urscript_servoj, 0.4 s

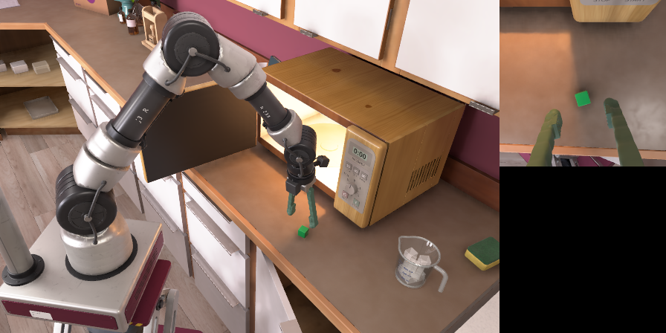R joints 60 34 -11 110 26 31 -58, 262 -473 85, 15 -9 -99, -53 -85 -1, 58. Torso joints 274. Camera -576 -457 885, 79 12 -61, 16 -99 0
servoj([1.0448, 0.5913, -0.1850, 1.9212, 0.4485, 0.5380, -1.0074])
rq_move(101)
set_torso([0.274])

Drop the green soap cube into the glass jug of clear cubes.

servoj([1.0435, 0.6005, -0.1775, 1.9294, 0.4512, 0.5119, -1.0111])
